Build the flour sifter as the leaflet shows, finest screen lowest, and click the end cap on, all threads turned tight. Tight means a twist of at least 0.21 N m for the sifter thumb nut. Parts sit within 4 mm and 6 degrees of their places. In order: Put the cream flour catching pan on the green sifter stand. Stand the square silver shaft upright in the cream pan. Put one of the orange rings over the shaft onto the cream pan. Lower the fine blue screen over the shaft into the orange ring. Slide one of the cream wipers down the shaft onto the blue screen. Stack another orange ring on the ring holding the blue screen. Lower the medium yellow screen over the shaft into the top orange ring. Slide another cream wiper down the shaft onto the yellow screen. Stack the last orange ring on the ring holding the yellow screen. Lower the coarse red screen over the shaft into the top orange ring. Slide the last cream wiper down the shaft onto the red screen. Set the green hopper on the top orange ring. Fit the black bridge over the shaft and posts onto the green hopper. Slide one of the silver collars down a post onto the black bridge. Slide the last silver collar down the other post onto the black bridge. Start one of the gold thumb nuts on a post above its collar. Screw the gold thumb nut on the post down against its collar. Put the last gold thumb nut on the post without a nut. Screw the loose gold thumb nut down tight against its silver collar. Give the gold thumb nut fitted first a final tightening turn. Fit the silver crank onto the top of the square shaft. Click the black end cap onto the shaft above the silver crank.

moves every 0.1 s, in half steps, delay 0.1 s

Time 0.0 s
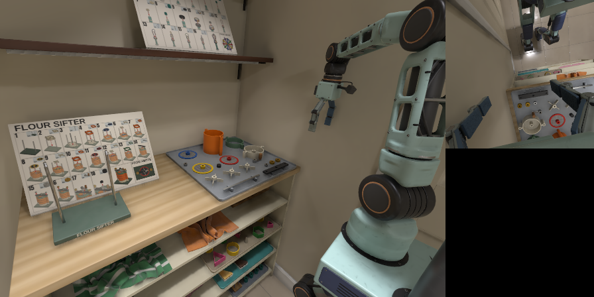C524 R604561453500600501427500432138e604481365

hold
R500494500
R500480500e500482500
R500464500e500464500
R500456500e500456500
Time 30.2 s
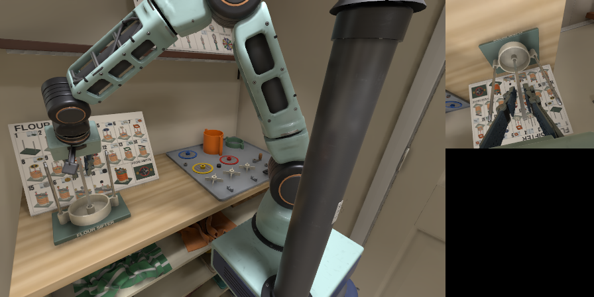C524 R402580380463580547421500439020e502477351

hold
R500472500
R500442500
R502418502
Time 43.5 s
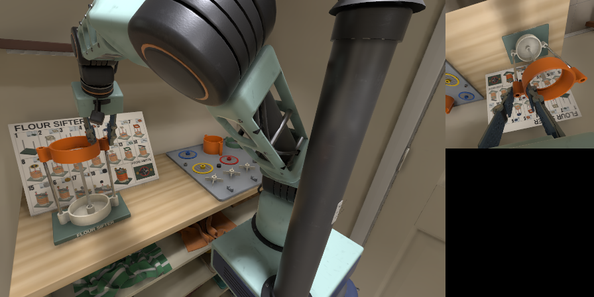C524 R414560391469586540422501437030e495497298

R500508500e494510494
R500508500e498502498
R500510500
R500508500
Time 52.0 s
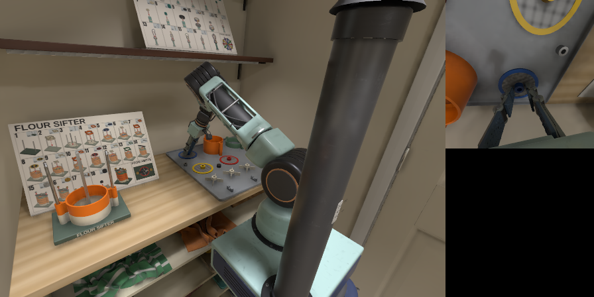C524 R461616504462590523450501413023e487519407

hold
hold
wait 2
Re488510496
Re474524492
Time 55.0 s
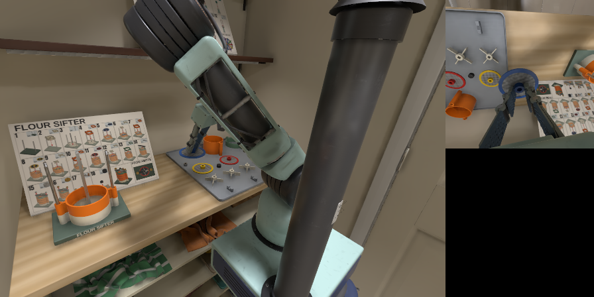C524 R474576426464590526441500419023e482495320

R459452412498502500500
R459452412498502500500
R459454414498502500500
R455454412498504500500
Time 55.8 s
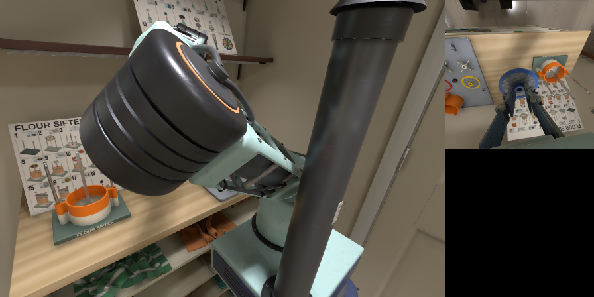C524 R455557391465590528438500422023e490513286

R402486457500504502500e492524492
R396494473500502502500e486508506
R390502487500502502500e472510518
R390510497500502502500e460516528
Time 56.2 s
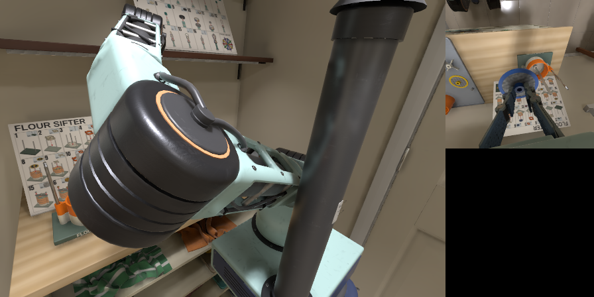C524 R435553381467590529435500424023e488520284

R392512501500502502500e456518532
R396512503500502502500e458516536
R408512503500502502500e464514532
R430510503502502504500e472512526
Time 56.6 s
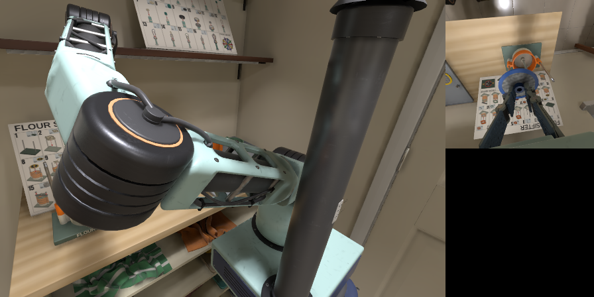C524 R412555381468590529433500425023e478523292

R458506502
R482504500500500502500
R496500502
R500500502
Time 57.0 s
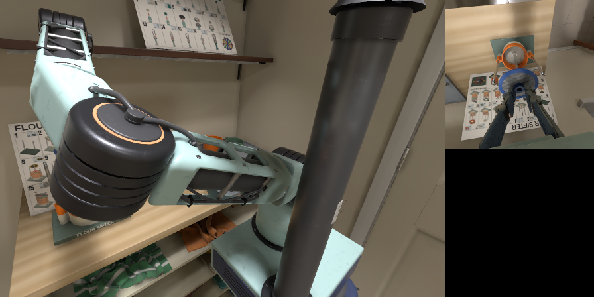C524 R401556381467590530433500426023e474525295

hold
hold
hold
R500504498
R500506496502498500500
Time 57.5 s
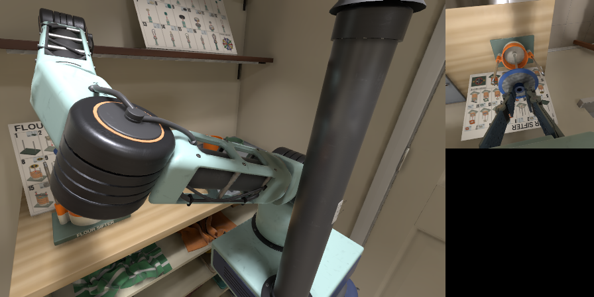C524 R401556381467590530433500426023e474525295

R500508496
R500508496
R498508498
R498508500
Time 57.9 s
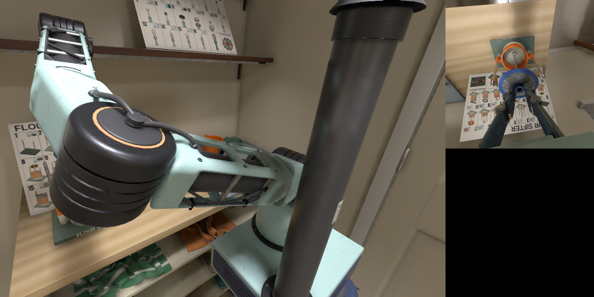C524 R401558380467589530433500426023e475526294

R500510500
R502510500
R500510500
R500508500
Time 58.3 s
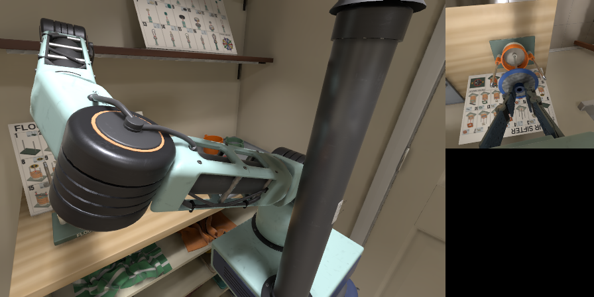C524 R401560381467589530433500426023e475527294

hold
hold
R500524500e500514492
R500548500502500502500e500530484
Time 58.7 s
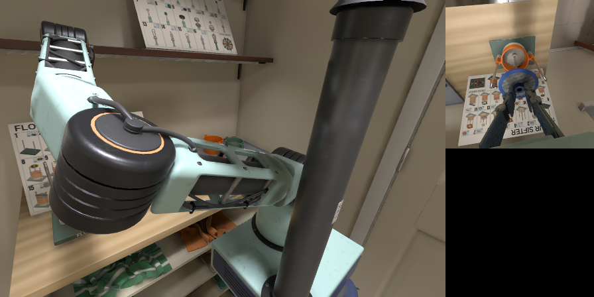C524 R401563381467589530433500426023e475528293

R500560498502500504500e502538478
R500560498502500504500
R500562500504500502500
R500562500504500502500
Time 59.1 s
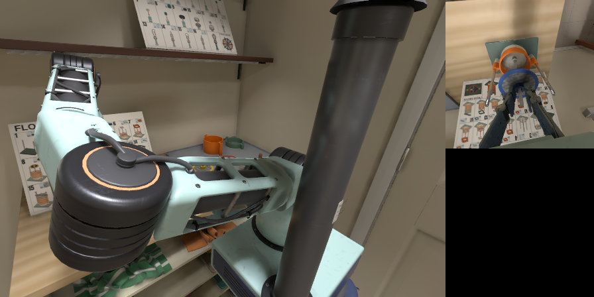C524 R401575380464588531433500425023e475534290

R502562498502500502500e504540482
R502560498502500504500
R500554500
R500546500502500502500
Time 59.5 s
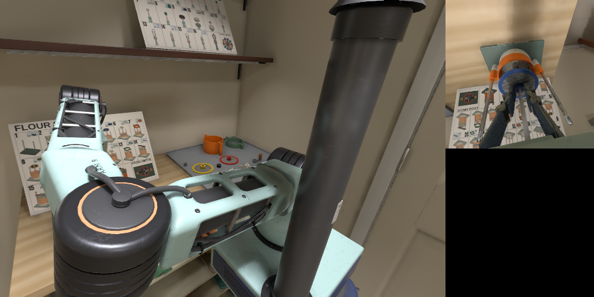C524 R401588380462587533434500425023e476542286

R502532500
R502520498
R502512498
R502510498
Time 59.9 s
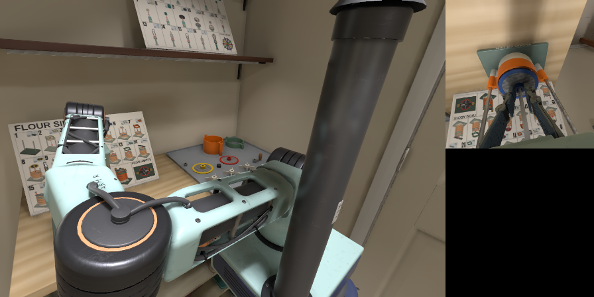C524 R401595380462586534434500425023e477545284

R502510498e500512498
R500512500
R498516502498500498500
R498522502494500494500
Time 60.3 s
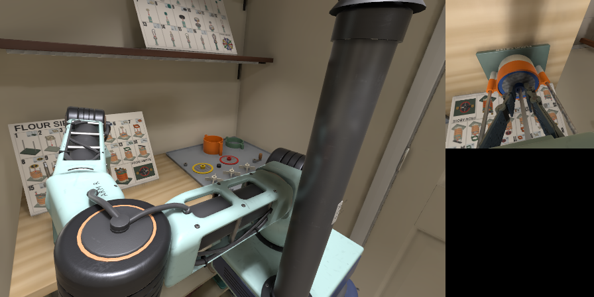C524 R401598380462586533434500425023e476547284

R498526502494500492500
R498526502494500494500
R498518500
hold
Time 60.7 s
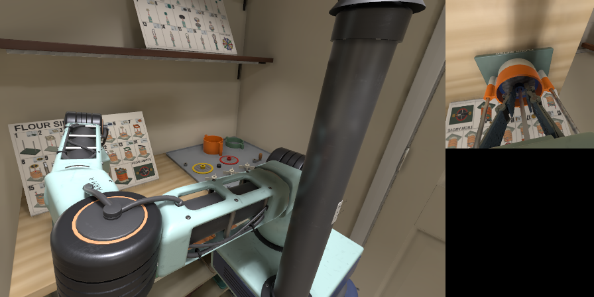C524 R401603380466589530434500425023e474547287

hold
R502498500500500498511
hold
R500500502
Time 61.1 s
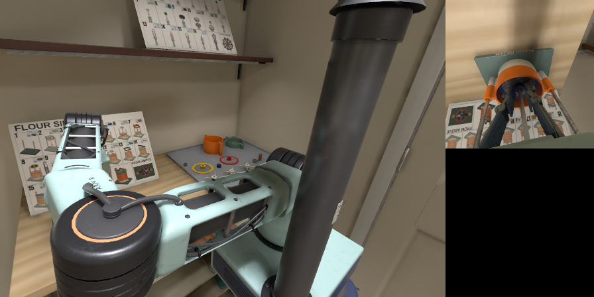C524 R401603380467590530434500425033e474547287

hold
hold
hold
R500472498e500490502
R500440500e502472504
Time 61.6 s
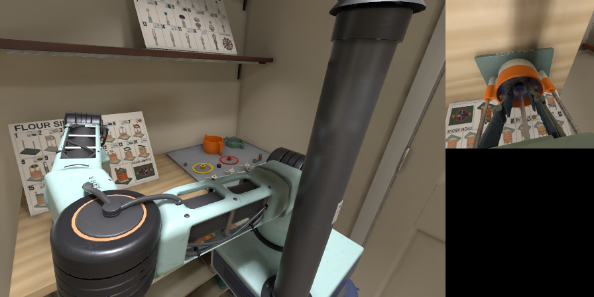C524 R401602380467590530434500425034e474546287

R500414500e502458508
R500402500e502456510
R500394500e502450514
R500392500e502448518
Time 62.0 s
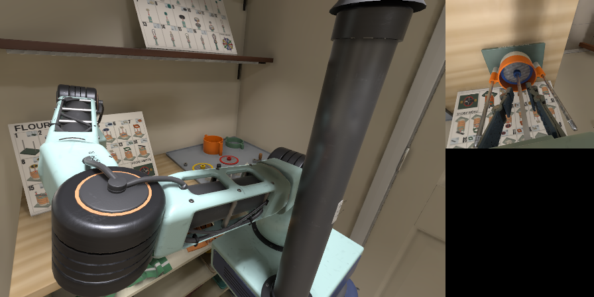C524 R401586380467589530434500425034e474539289

R502394502498502500500e502448522
R508396506498504500500e502450524
R524412516498510498500e500458524
R540432526496518496500e496466526
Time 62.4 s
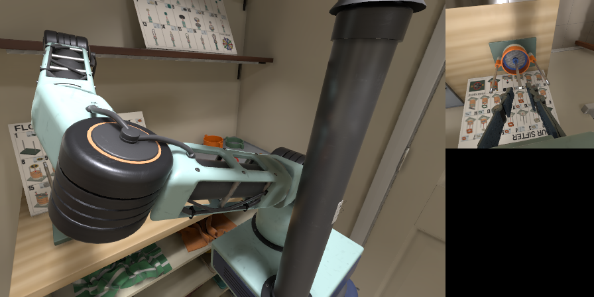C524 R403560381468590530431500427034e475526295

R554462536494528494500e492480524
R566488545494534494507e490494518
R568510545496536492500e486508514
R568520545496536492500e484516512
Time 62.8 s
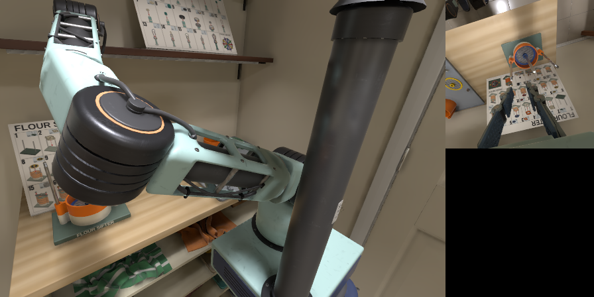C524 R414552388477592532419500441037e473523298

R568528545498536492500e482522512
R568532545500536492500e480526512
R566536543500536492500e478530514
R566538543502538494500e478532514
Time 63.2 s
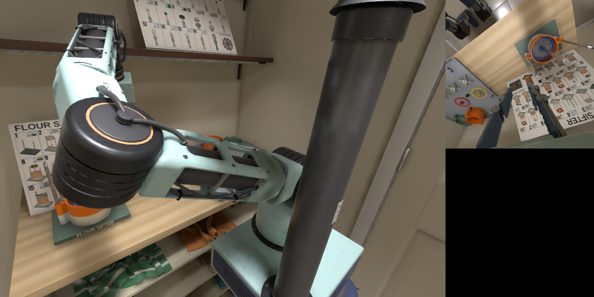C524 R429558398490593535406503465041e470527301

R564538541504536494500e478536516
R566538541504536492500
R564538543504536492500
R564538543506536494500e478540520
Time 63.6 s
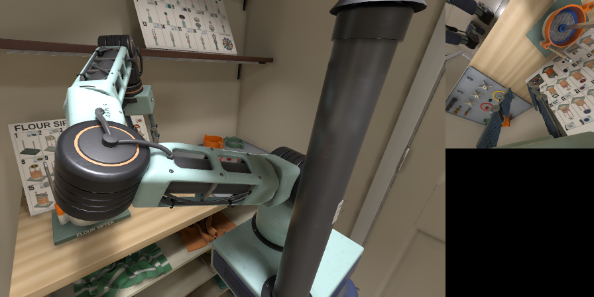C524 R443566407504593537401508492041e465534304

R566540543508536494500e478546520
R566540543510536494500e478550524
R566538543512536494500e480550526
R566538543512536496500e482550524
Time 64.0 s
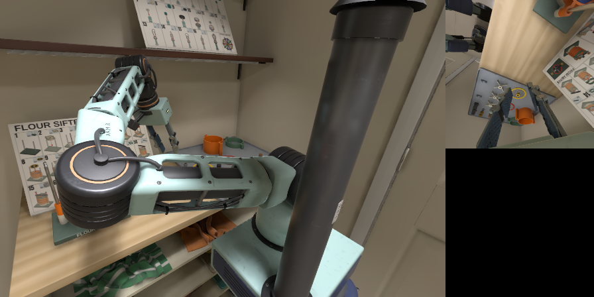C524 R459576418520590539403511523041e459546310

R564538541514534496500e484552526
R566540541514534494500e484556532
R566540543516534494500e484556532
R564538543516532496500e488558536
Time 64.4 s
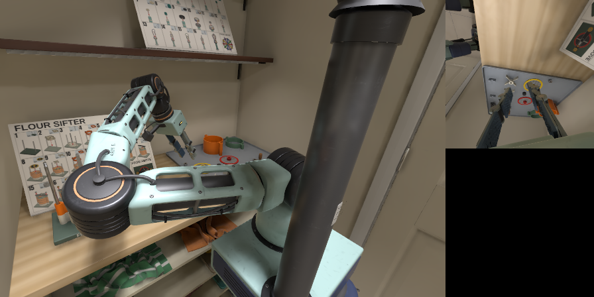C524 R474585427533585541413511549041e456558317

R564540541518532496500
R564544543520532496500
R564550541520530496500
R558552536518526496500e502550526
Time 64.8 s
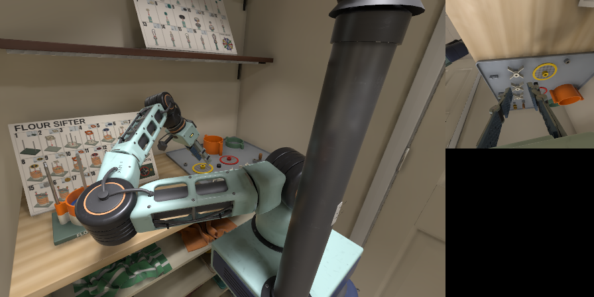C524 R488594436546578542428505570041e454571325

R540552524514518498500e504528510
R520546512508510500500e504516498
R506528504e502510496
hold
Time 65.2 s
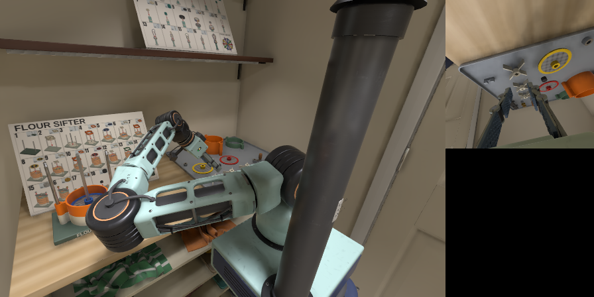C524 R495605441552574542438499578041e455576326

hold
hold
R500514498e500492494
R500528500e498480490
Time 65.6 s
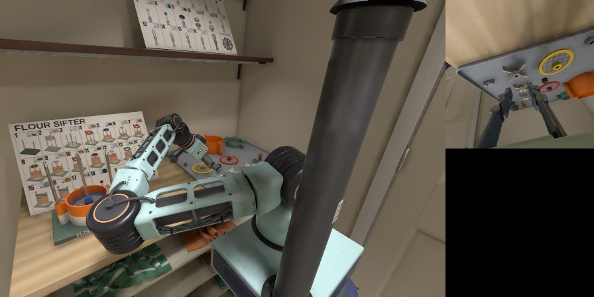C524 R495606441552574543437499578041e455575326

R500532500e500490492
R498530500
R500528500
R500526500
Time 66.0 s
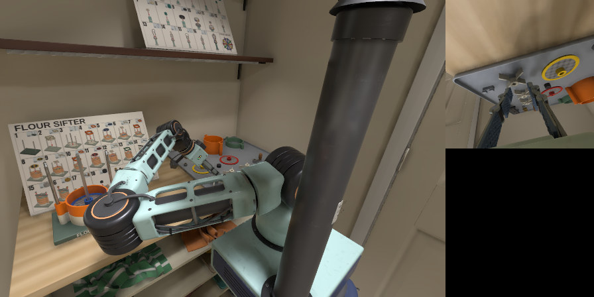C524 R495612441552574542437499578041e455574325

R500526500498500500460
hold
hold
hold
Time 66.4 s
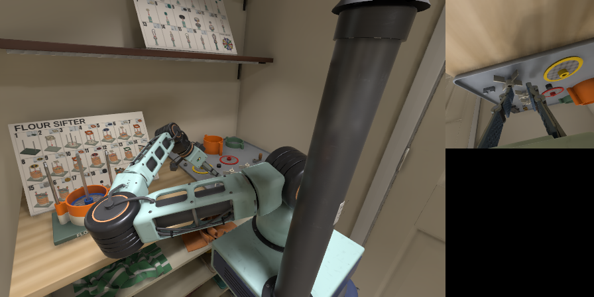C524 R496612440554573542438501578025e455575324

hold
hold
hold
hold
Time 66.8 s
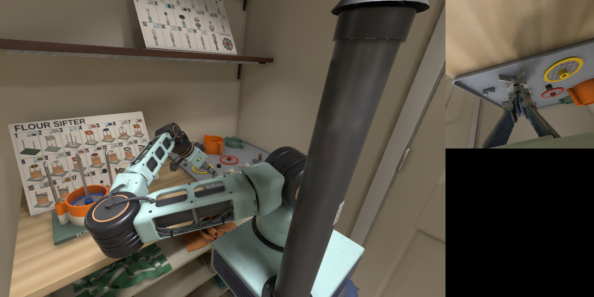C524 R495613440553573542438500578000e455575324

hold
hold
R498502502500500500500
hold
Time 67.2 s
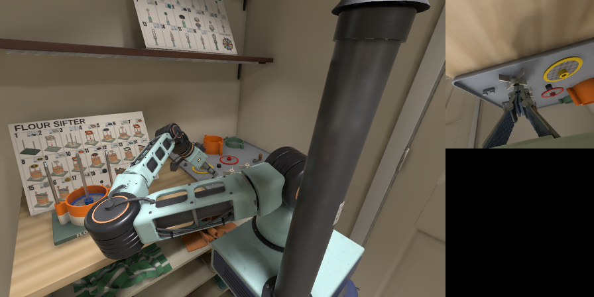C524 R495613440553573543438500578000e455575324

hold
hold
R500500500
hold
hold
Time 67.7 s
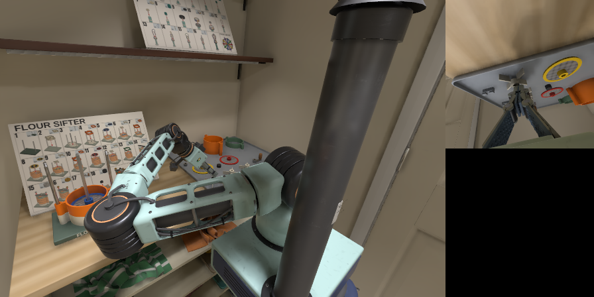C524 R495613441553573543438500578000e455575324

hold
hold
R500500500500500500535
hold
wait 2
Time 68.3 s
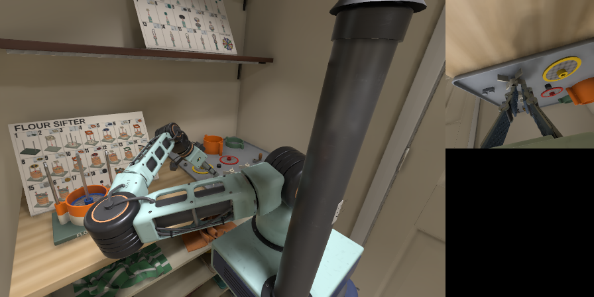C524 R495612441553573543437500578019e455575324

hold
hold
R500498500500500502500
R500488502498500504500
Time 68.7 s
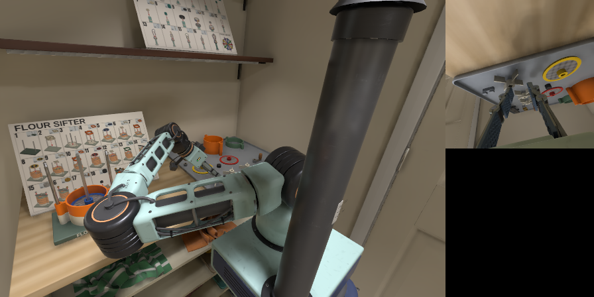C524 R495612441553573543437500578040e455575324

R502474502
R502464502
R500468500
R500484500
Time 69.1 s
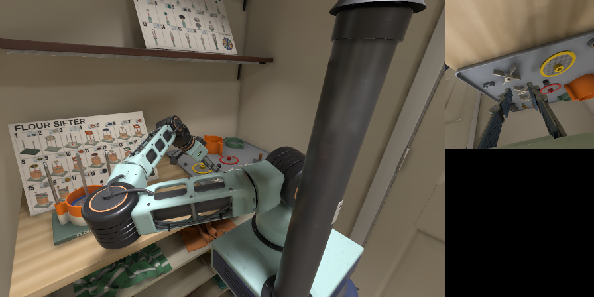C524 R495606441552574542437499578041e454570325

hold
hold
R508506484500498500500e506512480
R514514468500496500500
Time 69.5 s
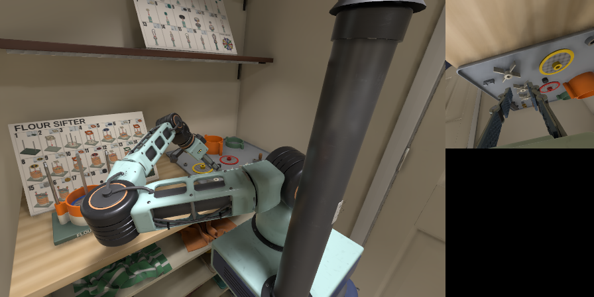C524 R495605441552574542437499578041e454569325

R512526472500496500500
R504536488
R500540496
R500534498500500500500e506524496
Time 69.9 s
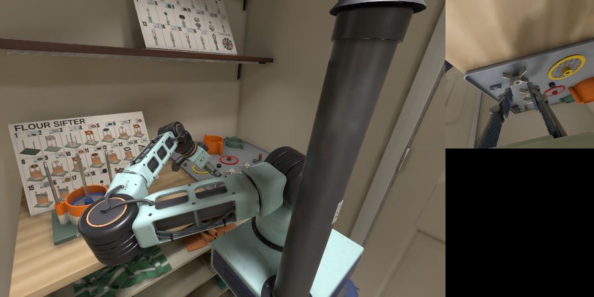C524 R497613436551574543436499577041e457573319

R500520500e504518498
R500508500
hold
R500500500500500500460
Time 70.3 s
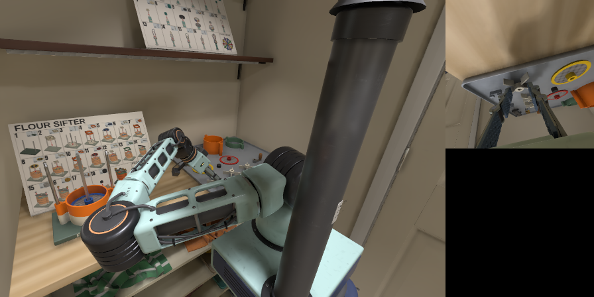C524 R497615436551574544436499576041e457576318

hold
hold
hold
hold
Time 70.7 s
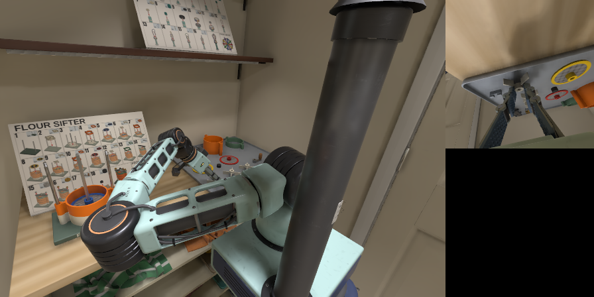C524 R497615436551574544436499577021e457576318

hold
hold
hold
R500472500
R496444498500498500500
